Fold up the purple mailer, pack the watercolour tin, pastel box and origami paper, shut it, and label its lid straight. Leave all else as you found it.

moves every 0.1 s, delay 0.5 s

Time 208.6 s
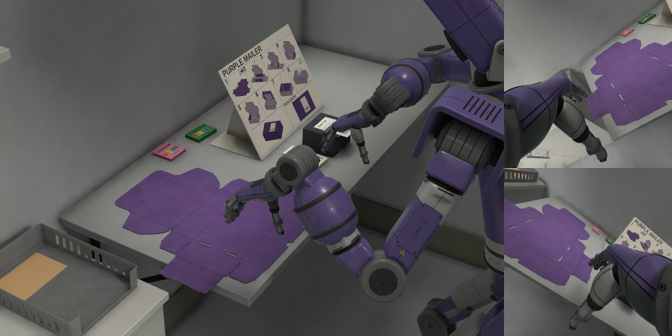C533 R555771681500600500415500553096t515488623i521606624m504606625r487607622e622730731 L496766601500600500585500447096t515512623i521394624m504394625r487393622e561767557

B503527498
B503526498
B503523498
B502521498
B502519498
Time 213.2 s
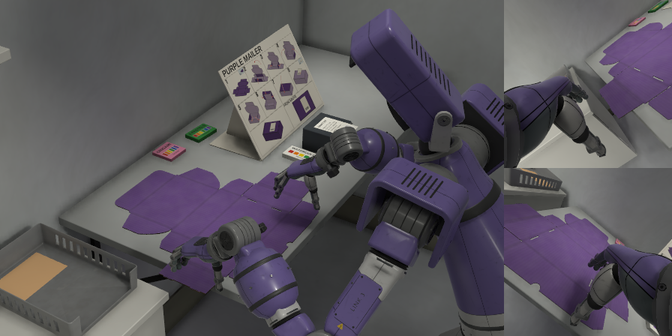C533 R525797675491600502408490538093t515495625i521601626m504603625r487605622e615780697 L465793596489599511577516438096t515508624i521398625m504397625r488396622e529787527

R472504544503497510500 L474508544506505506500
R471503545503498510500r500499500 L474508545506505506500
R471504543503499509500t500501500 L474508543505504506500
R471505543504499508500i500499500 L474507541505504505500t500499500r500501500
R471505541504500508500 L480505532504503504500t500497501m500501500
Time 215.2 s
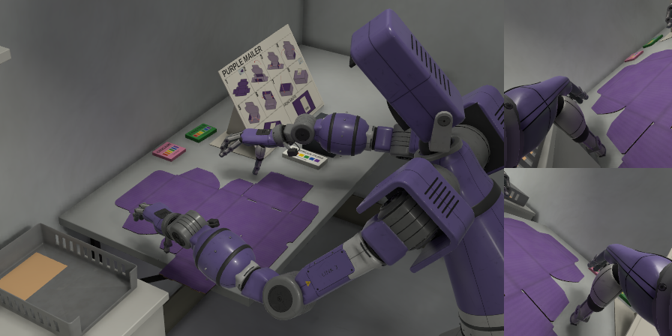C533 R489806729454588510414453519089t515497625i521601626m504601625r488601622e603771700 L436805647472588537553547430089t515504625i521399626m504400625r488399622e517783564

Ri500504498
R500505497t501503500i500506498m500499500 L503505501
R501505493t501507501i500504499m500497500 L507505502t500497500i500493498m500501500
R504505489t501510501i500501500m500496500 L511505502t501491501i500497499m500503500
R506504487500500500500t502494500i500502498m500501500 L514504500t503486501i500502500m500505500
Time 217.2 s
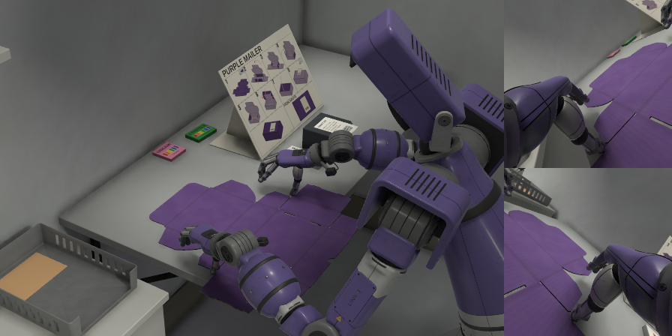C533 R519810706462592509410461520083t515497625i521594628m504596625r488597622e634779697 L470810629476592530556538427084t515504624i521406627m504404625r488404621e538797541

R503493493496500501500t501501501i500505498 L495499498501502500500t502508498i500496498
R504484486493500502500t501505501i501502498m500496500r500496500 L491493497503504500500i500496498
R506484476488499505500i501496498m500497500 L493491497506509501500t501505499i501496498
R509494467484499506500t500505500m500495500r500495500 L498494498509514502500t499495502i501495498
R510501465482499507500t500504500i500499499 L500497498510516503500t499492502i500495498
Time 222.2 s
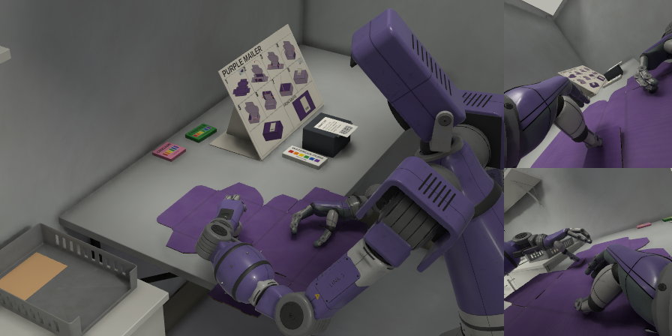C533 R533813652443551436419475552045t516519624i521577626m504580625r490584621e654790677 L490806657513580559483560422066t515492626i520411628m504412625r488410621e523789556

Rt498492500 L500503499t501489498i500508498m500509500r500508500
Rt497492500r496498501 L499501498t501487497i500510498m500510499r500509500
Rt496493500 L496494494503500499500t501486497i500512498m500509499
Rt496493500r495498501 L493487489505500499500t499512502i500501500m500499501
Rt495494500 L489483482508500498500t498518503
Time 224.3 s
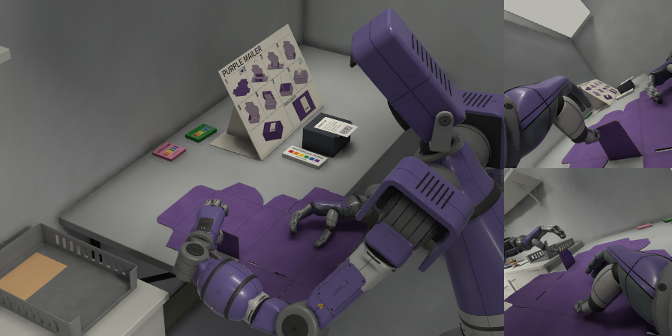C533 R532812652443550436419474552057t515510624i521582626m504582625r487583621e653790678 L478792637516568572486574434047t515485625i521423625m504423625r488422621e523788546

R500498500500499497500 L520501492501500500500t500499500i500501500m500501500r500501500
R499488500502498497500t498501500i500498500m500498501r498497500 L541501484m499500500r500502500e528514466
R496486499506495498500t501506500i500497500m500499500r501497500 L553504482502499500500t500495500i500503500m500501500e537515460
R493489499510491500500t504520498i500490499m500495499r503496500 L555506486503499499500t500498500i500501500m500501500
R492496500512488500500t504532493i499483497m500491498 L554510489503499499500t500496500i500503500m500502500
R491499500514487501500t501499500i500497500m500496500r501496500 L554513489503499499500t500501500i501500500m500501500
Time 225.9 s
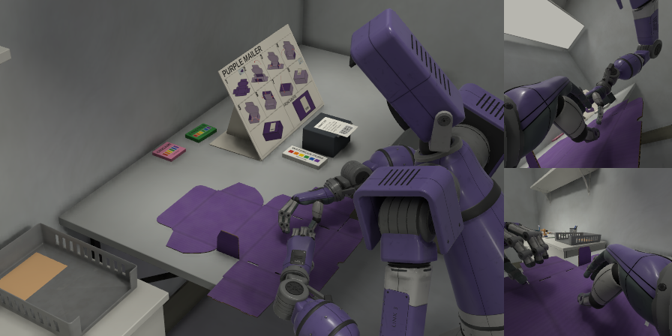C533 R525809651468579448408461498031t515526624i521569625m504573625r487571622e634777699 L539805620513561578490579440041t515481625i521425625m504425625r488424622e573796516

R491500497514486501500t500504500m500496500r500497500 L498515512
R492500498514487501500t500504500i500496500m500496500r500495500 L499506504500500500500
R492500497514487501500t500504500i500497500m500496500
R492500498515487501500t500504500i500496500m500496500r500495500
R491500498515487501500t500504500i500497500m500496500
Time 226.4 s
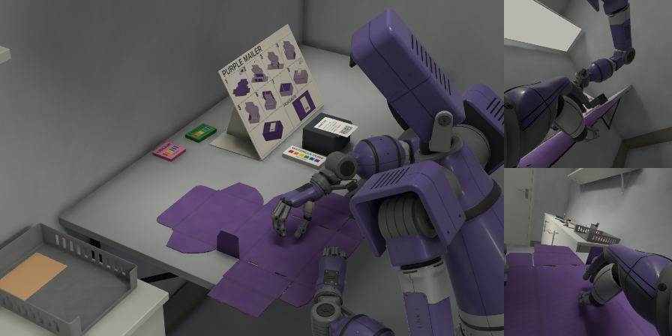C533 R521809651478590464413465466022t515529624i521564625m504567625r487565622e623773702 L550817624512559580491581442040t515480625i521426625m504425625r488425622e588796519

R492501498514487501500t500504500i500495500m500496500r500496500
R492501497514487501500t500504500m500496500 L499500500
R493501497514488501500t500504500i500495500m500496500r500495500 L497499502
R494505498512489501500t500504500i500495500m500496500r500494500 L490494507
R495511499508492501500t499504500i500495500m500495500 L483488511499501500500
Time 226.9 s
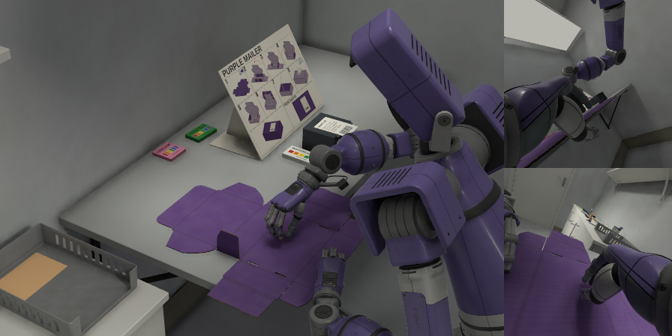C533 R517809650482597482423475441011t515534624i521559625m504561625r487559622e611771703 L549818624512559580491581442040t515480625i521426625m504425625r488425622e587797520

R498518499504496500500t499504500m500495500 L485477510498502500500e473503498
R499521499t500503499i500497499m500499500 L489468508497503500500e470499493
R501517500t502513496i499491497m500497499 L488466509497504500500
Rt504524489i498485493m500494496 L481468513496504501500t498497499
Rt506535481i498478489m500490495 L472476518496504501500t497496499
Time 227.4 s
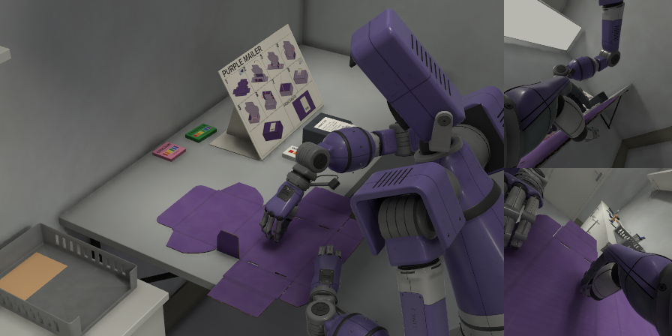C533 R514812650482598500438489423000t515540624i521553626m504554625r487552622e602769701 L546816627513559580490581442040t515480625i521426625m504425625r488425622e583798522

L469485520496504501500t496495499
L475493516497503501500t495495499
L486498509
Rt508530483 L505500497501500500500t493497500
L521501486502500500500t493498500
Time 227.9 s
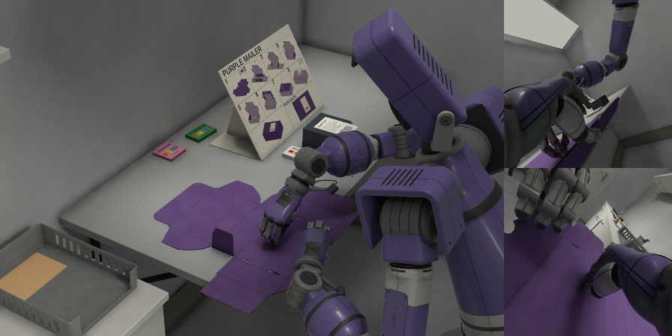C533 R513814649481598500439488422000t511544623i518550625m504552625r487551622e602770700 L538800632517564575486577437043t518483624i521426625m504425625r488425622e564799522

L528505481502503500500t494497500
L528508482501507500500t498496500i500503500m500503500r500503500
Rt507527485i499483491m502491495 L528507482500509500500t502496500i500502500m500501500r500506500
Rt505519490i500488494m501494497 L529505481499508501500t504491498i500505499m500502499
Rt504511495i501493497m501497498 L524505483498505502500t504480494i500512497m500506498
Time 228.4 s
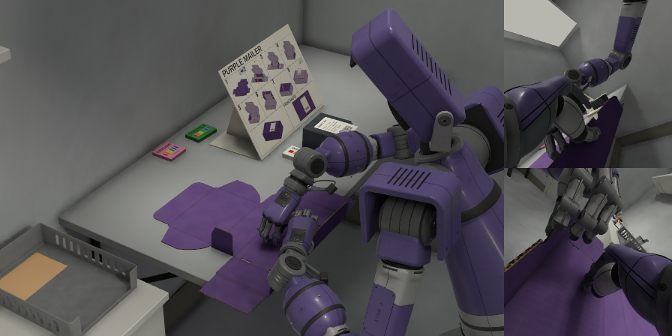C533 R512814649481598500439488422000t512547622i520549625m503552625r487551622e601770700 L536798633519565573484576437040t514481624i521426625m504425625r488425622e560798524

Rt502501499i499499500m500499500 L518508486498502504500t501500500i500502500m500502500r500502500
Rt500494502i499507504m500499500 L509513492499497507500t500504502i500501501m500503501r500503500
R503514503m500499500 L503518496501494509500t499506503i500500501m500502501r500505500
Rt502497501m500499500 L499520498501492510500t500500501m500504500
Rt502498500i502507503 L498520498501492511500t500497500i500504500m500505500r500505500
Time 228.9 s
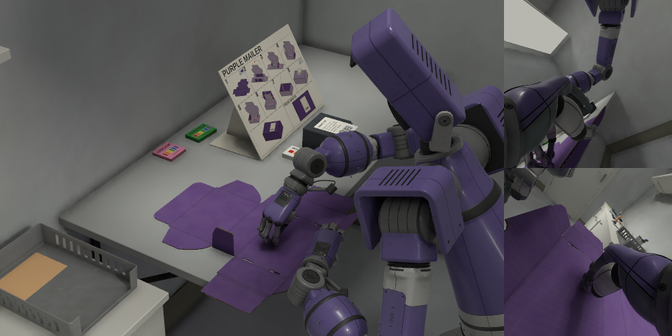C533 R512814649481598500439488422000t514551621i524543622m503553625r487551622e601770700 L551801623526566570475575439023t515469622i521433624m504429624r488431621e568794514

Rt501498500 L498520498501492511500t500496500m500504500
Ri503508503 L498520499501492510500i500503500m500504500r500505500
Rt501498501 L498517500501494507500t500497500i500504500m500504500
Rt501498500 L497513501501496505500t500497500i500504500m500504500r500505500
Rt500498500i503508503 L496508502t500497500i500504500m500504500r500505500
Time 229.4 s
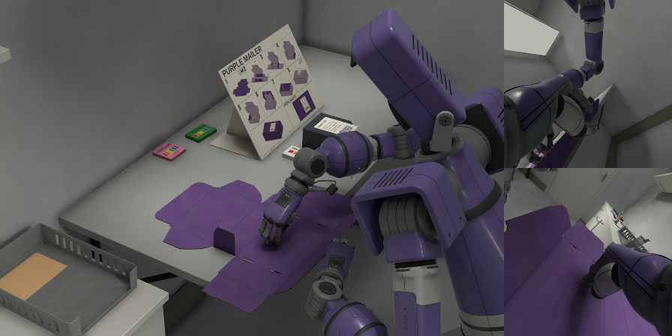C533 R513814649481598500439489422000t511547621i521542623m503554626r487551622e601770700 L553811620505568573469571436019t515470624i521436625m504435625r488437622e579792511

L495504503499500500500t500497500i500504500m500505500r500505500
Ri504509503 L491493506497500499500t500497500i500504500m500504500r500505500
Rm500501500 L486483509495500499500t500496500i500504500m500505500
L481476513491501499500i500504500m500505500
L478474515489500498500t499496500i500505500m500505500e459511511
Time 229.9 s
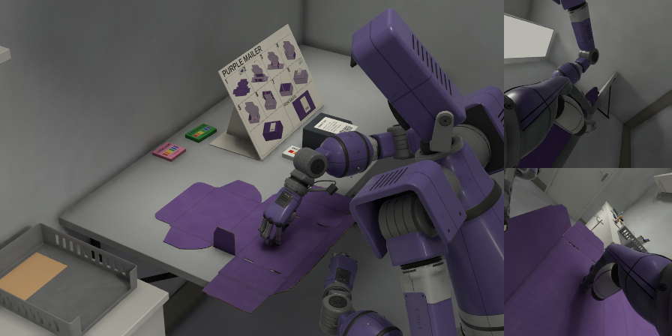C533 R513814649481598500439489422000t511546621i522542623m503553626r487551622e601770700 L551818620493567574467569435009t515465624i521442625m504441625r488445622e588792512

Rt500498500 L474478518488499497500t499496500m500503500e460514522
L471484520488498496500t500496500i500502500e461515530
Rt499498500 L468493521489497496500t501491497i499506498m500503499
L469502520491496495500t503479491i499513494m500506497r499498501
L474508517493497496500t502487495i499509496m500504498
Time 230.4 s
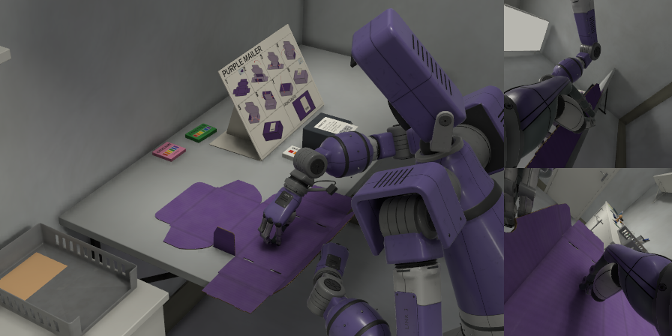C533 R513814649481598500439489422000t511545621i522542622m503553625r487551622e601770700 L543809625495576564468560426000t515460624i521448626m504449625r488450621e574795514

L480512513495498497500t501496499i500504499m501500500
L488510507497499498500t501499499i500503499m501500500
Li500503499
Ri504510503 L495506501499499499500t500498499
hold
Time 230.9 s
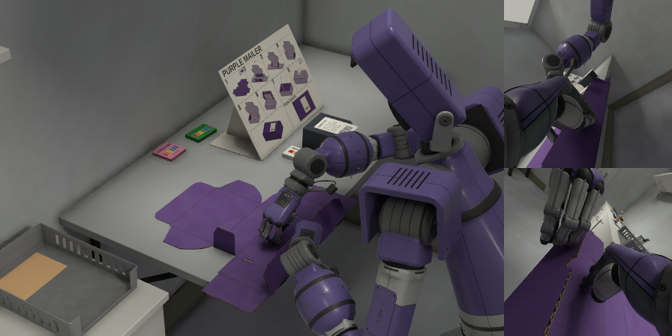C533 R513814650481598500439489422000t510544620i522542623m503553625r487551622e601770700 L530807634498586551475549416000t515456623i521449625m503451625r488451621e557800529

Rm500499500
L494506502
L491509505
L488511508500501500500
L486513508499502500500i500499500
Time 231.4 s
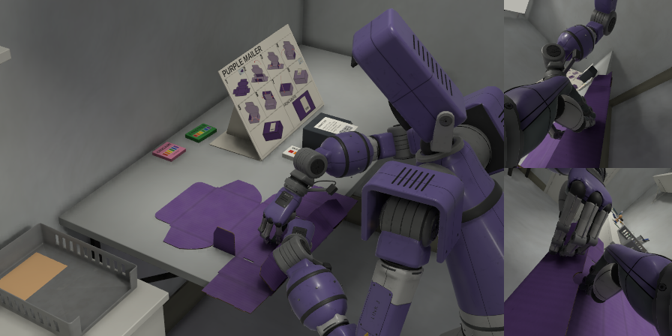C533 R513814650481598500439489422000t510544620i522542623m503554625r487551622e601770700 L529808635499587549477547415000t514460624i521451625m504451625r488452620e555801531

L486514507
L489513505
hold
Lt500496498
hold
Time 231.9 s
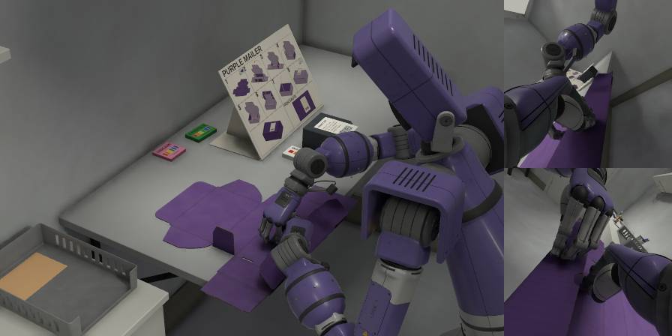C533 R512814650481598501439488422000t510544620i522542623m503553625r487551622e601770700 L527809637499587549475548416000t514460624i521451625m504451625r489457616e553801533

hold
Li501499500
hold
Lt500496499
Li500498500
Rm501499500 Li500498500
hold
hold
Rm500498499
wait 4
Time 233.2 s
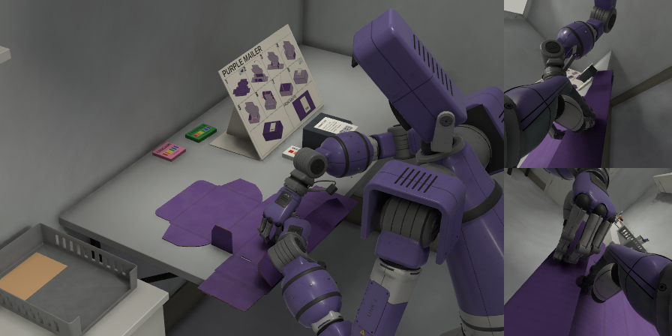C533 R513814650481598501439489422000t510544620i522542623m503553625r487551622e601770700 L526809638498587549475547416000t514461624i522452625m505452624r489458616e552801534

hold
hold
hold
hold
Lt500497499
hold
hold
hold
hold
hold
hold
hold
hold
Rt500499501
hold
hold
hold
hold
Ri504509503
hold
hold
hold
hold
hold
hold
hold
hold
hold
hold
hold
hold
hold
hold
hold
hold
hold
Rt500499500
hold
hold
Lt500496499
hold
hold
hold
Ri503509503
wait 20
Ri504510503
L493511502
L496507499500501499500
L500502497501501500500
L506495494503501500500
L512489491504502501500e511499489
L516491489504503501500
L517495489504502501500
L516500489505502502500
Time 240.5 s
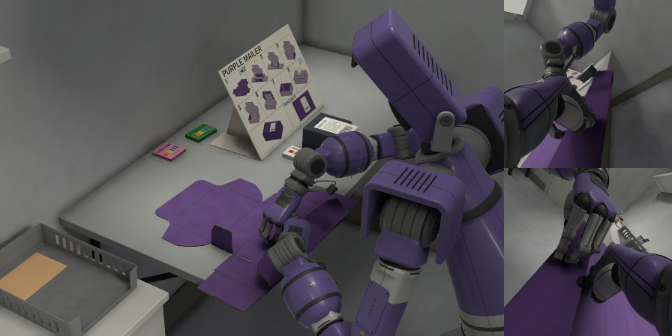C533 R512814650481598500439489422000t510543621i522541622m503553625r487551622e601770700 L527809637497586550474548416000t514460624i522451625m504451625r489455618e552801533

L515502490505502502500
L514505490505502501500
L514507491506501501500
L512509491507501501500
L511510491507501501500
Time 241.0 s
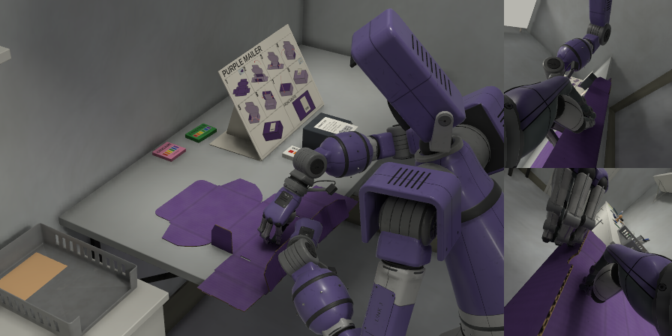C533 R513814650481598500439489422000t510543621i522541622m503553625r487551622e601770700 L534805632496582556470553421000t514460624i522451625m504451625r488450622e559799525

L507507494
L502503499502500500500
hold
hold
L498504491499497493500i501497501e508498495
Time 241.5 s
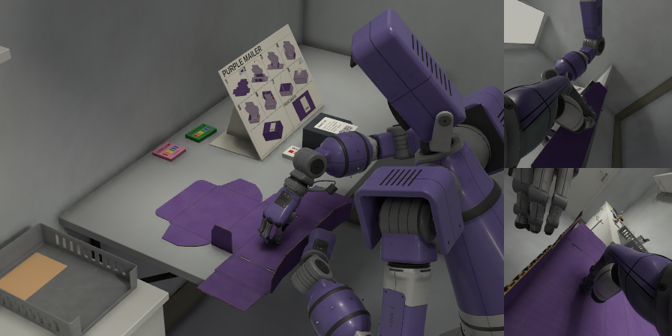C533 R513814650481598500439489422000t510543621i522541622m503553625r487551622e601770700 L541808627496575566467561428000t514460624i522451625m504451625r487449622e569796517

L496508482498494487500t500498499i501494502m500499500r500499500e513494489
L494509479497493484500t500505500i501491502m499493501r500493500e513491487
L493508480497492483500t500503500i501491501m500495500r500496500e511491488
L493507481498491483500t500508500i500489500m500491500r500492500
Rt500499500 L493505483498492484500t500502500i500493500m500497500r500498500
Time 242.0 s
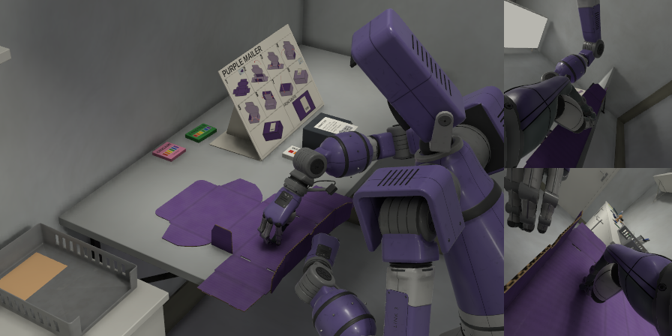C533 R513814650481598500439489422000t510543621i522541622m503553625r487551622e601770700 L541809625497575566470563428000t514460624i522451625m504451625r487449622e571795515

Rm500499500 L493504484498492483500t500506500i499494498m500493500r500493500
L493503485497492483500t501502501i499499499m500497501r500497500
L493502486497491483500t501507500i499494499m500492500r500492500
L493500487497491483500t501503500i500497499m500497500r500497500
L493500488498492483500t500508500i500493500m500492500r500493500
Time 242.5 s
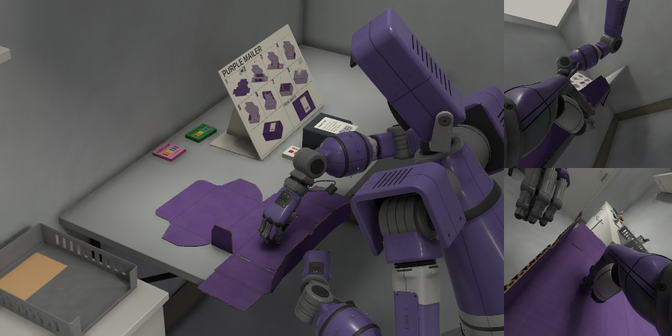C533 R513814650481598500439489422000t510543620i522541622m503553625r487551622e601770700 L538813614512576564502564423011t514466624i522439627m504442625r487441622e577791509

L493500489498492483500t500502500i500498500m500497500r500498500
L493500489497491483500t500507500i500494500m500493500r500493500
L494499490497491483500t500502500i500498500m500498500r500497500
L495499490498492483500t500507500i500493500m500493500r500492500
L495498490498492483500t500503500i500497500m500497500r500497500
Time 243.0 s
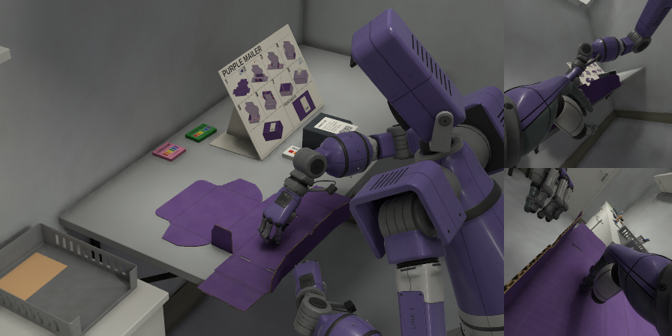C533 R513814650481598500439489422000t510543620i522541622m503552625r487551622e601770700 L536813607524574563530556423023t515472624i521434625m504435625r487434622e579787505

L495498491497492483500t500508500i500493500m500493500r500493500
L495498491497491483500t500502501i500498500m500498500r500499500
L495497492498491483500t500507501i500493500m500494500r500494500
L495496492498492483500t501502500i500498500m500498500r500498500
L494494493498492483500t501507500i500493500m500493500r500493500
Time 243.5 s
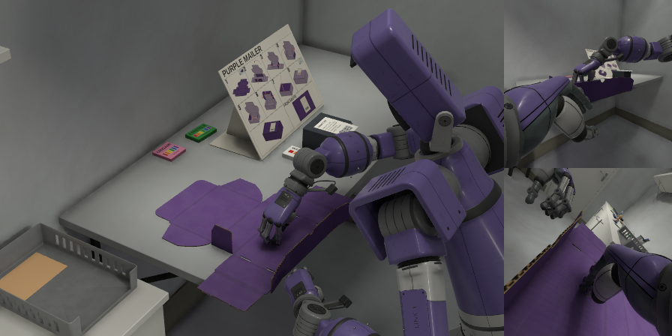C533 R513814650481598500439489422000t510543620i522541622m503552625r487551622e601770700 L533812601538566565559536428039t515480624i521426625m504426625r487425622e580783501

L492493495498492484500t500501500i499499500m500499500r500498500
L482493501498494488500t500505500i499495500m500495500r500495500
Rm501499500 L472495507499497493500
L466497513500499496500i500497500
L467499516501500496500t500502500i500498500m500498500r500498500
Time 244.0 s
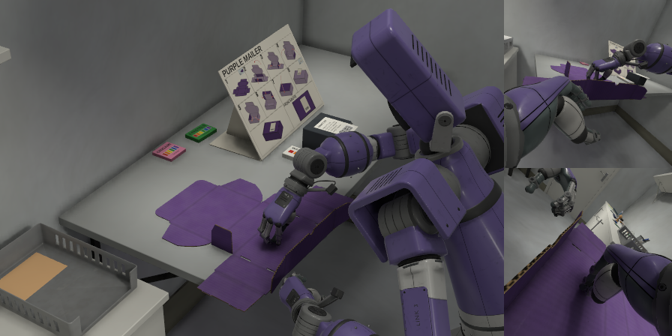C533 R513814650481598500439489422000t510543620i522541622m503552625r487551622e601770700 L531809597547556569577512438055t515488625i521418625m504418625r487418622e579779496

L470499521503500496500m500498500
L474500526505500495500t500502500m500497500
L482500532506500495500t500501500
L492501533506499496500t500500499i501500500m500499500r500502500
L498500530505499497500t500494500i501498500m500503500
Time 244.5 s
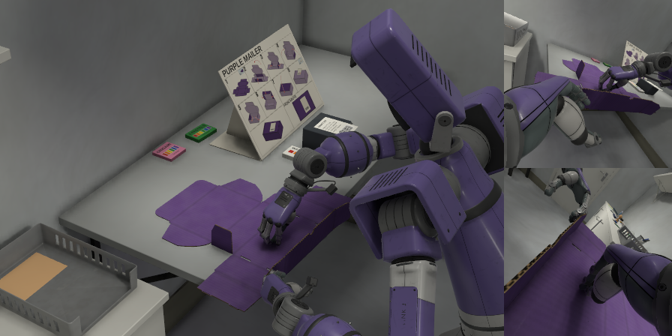C533 R512814650481598500439489422000t510543620i522541622m504553625r487551622e601770700 L517807602551550570580502441062t515492625i521414625m504416625r487414622e564781499

L502501522t501488500i501503500m500505500r500504500
L504501517501500499500t501478498i500511499m500508499
L505500515501500499500t501477496i500513498m500509498r500505500
L505500512t501480495i500513498m500511498
L504500511t500506501i500498501m500501501
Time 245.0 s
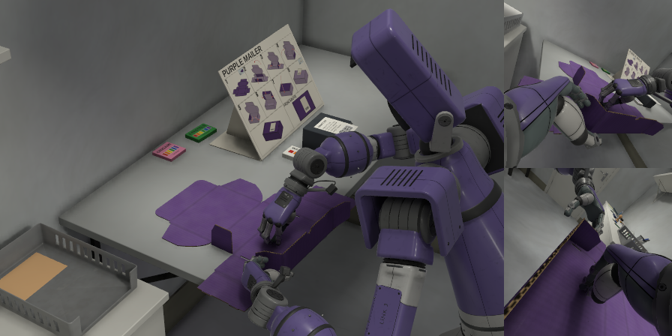C533 R513814650481598500439489422000t510543620i522541622m504553625r487551622e601770700 L511806616554539575581502441061t515491624i521418625m504414625r487415622e555790511

L505501511t501503501i500498501m500497502r500506500
L505501511t501497500i500499501m500497501r500508500
Rm500499500 L505501508t501490499i500504500m500501500
Ri503509503 L504500506t500492499
L504500506t501490498i500504499m500503499r500503500
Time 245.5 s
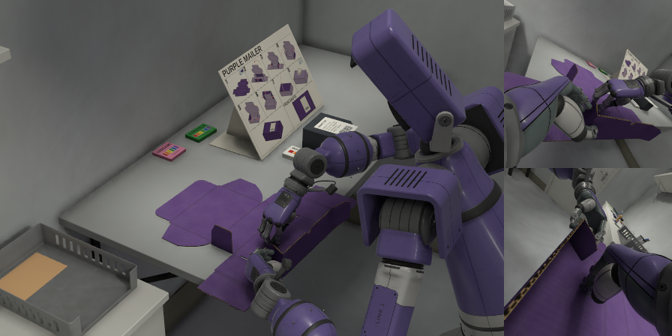C533 R512814650481598501439489422000t510543620i522541622m504552625r487551622e601770700 L514806622554538575581501441034t514477623i521429624m504426624r487420622e554792514

L505501507t501489498i500505499m500503499
L505501506t501488498i500505499m500503500r500502500
L506501505t502488498
L506501504t502487497i500504499m500503500r500502500
L506501504t502487497i500506499m500503499r500502500
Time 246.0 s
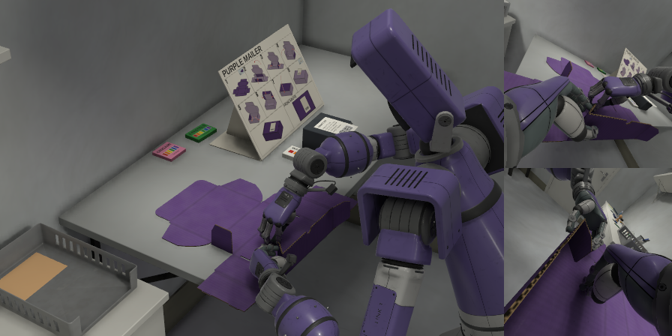C533 R513814650481598501439489422000t510543620i522541622m504552625r487551622e601770700 L517806626554538575581502441034t514477624i521430625m504425624r487429622e554793516

L505500504t502488497i500507499m500503499r500502500
L504500503t502489498i500507499m500503500r500502500
Lt502489497i500506499m500503500r500502500
L501500502t502489497i500506499m500504500r500503500
Lt501490497i500506498m500504499r500503500
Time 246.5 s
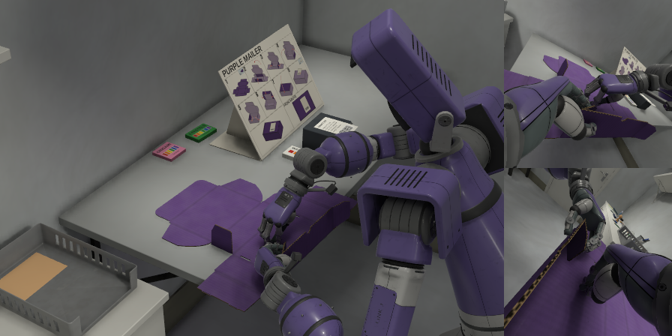C533 R513814650481598501439489422000t510543620i522541622m504552625r487551622e601770700 L520806628554538575581501441021t514468622i520435624m504430624r487432622e556794517

Lt501489497i500508498m500504499r500503500
Lt502488496i500509497m500504499r500503500
Lt502487495i500510497
Lt502485495i500511497m500503500r500502500
Lt501488496i500509497
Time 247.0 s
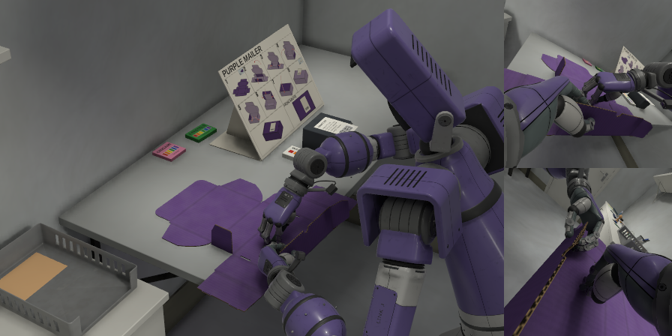C533 R513814650481598500439489422000t510543620i522541622m504552625r487551622e601770700 L521806628554538575581501441010t515462621i520440624m504435624r487436622e556794517

L497501501t500496499i500503499m500499500r500499500
L496501500t500499500i500501500m500499500r500499500
L494500499t500500499i500500499m500498500
L492500498t500498499i500501499m500499500
L492501497t500498499i500500499r500499500
L492501497t499499499i500497500m500497500r500497500
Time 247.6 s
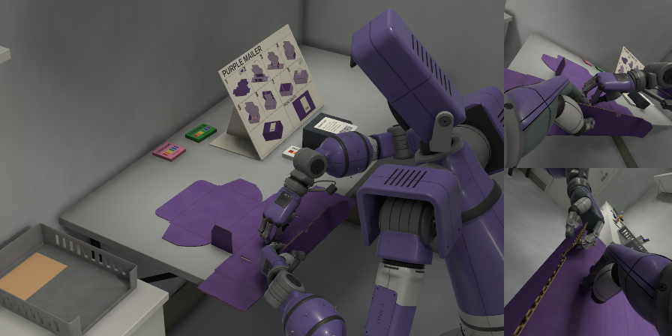C533 R513814650481598501439489422000t510543620i522541622m504552625r487551622e601770700 L521806628554537575581501441007t515462622i521440624m504439623r487439622e556794517

L491501497t499507500i500490502m500491501r500490500
L490501496t499504499i500496501m500496501r500494500
L490501493t499509500i500492501m500493501r500492500
L490500489i500497500m500497501r500497500
L488500483t500513501i500491501m500491501r500493500
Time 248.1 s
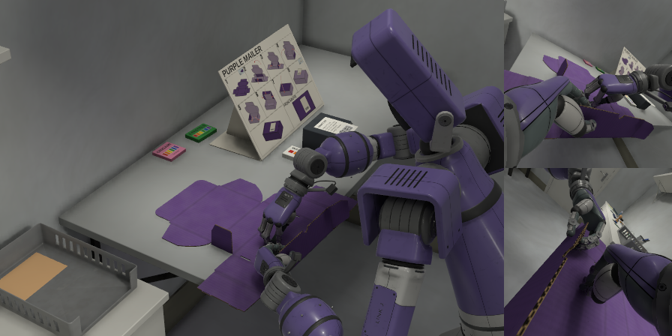C533 R513814650481598500439489422000t510543620i522541622m504552625r487551622e601770700 L518806627555537575580501441014t516467623i521439623m504437623r487437622e555794516

L487499476499500501500t500508501i500496501m500497501r500498500
L487497469497500502500t501509500i500492500m500493500r500493500
L488496468497500502500t501505500i500493500m500494500r500493500
L492497479498500501500t500502500
hold
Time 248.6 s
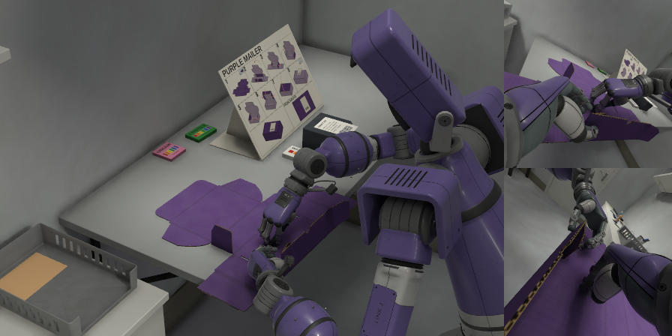C533 R513814650481598500439489422000t510543620i522541622m504552625r487551622e601770700 L513806622554538575581502441037t514480624i521429625m504427625r487426622e554792514

hold
hold
hold
L498501500500500501500t500499500m500501500r500501500
L495500496501502507500
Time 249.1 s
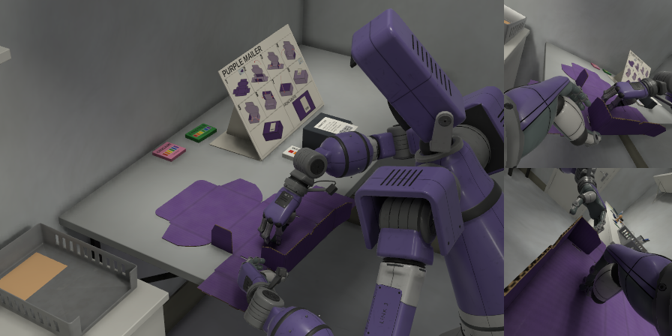C533 R513814650481598500439489422000t510543620i522541622m504552625r487551622e601770700 L509805610553542574581502441054t515488624i521419625m504419625r487418622e554786507

L491499492503504514500i500501500
L491499490504505517500
L491500490504505517500t500499500r500501500
L493501492504504517500
L493501493504504517500
L493501493503505517500m500501500
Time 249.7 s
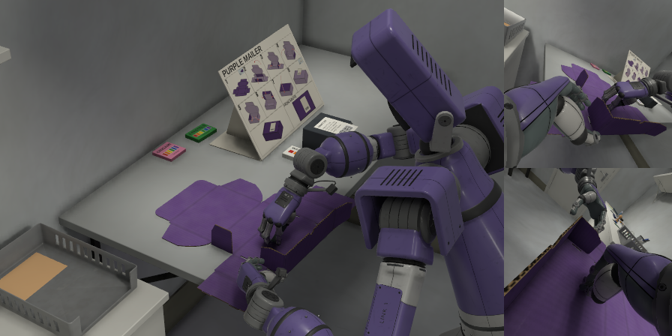C533 R513814650481598500439489422000t510543620i522541622m504552625r487551622e601770700 L507804609552544573579508439053t515487624i521419625m504419625r487418622e555787508

L493501493503505517500m500500501r500501500
L494501493504505517500i500501500m500501500
L494502492504505517500m500500501
L493501491503505517500t500495500i500503500m500502500
L492502490503505517500t500498500i500502500m500502500r500502500
